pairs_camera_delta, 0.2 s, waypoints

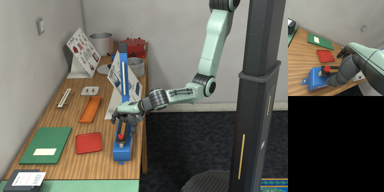R -94 143 1440, -19 79 59, -79 -48 38, 61, tips 20 3 149, 20 113 151, 8 52 90, -14 49 80. Base. Camera 941, -4 -89 -46

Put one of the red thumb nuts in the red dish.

position x=-9 y=+7 z=-4 rotation rx=-5.8 ry=+5.8 rz=-6.4 grip=-13 thumb thumb_x=+0 thumb_y=+11 thumb_z=+0 index index_x=+0 index_y=-9 index_z=-1 middle middle_x=+0 middle_y=+0 middle_z=+0 ring ring_x=+0 ring_y=+0 ring_z=+0 | base forward=+0 left=+0 turn_left=+0.0
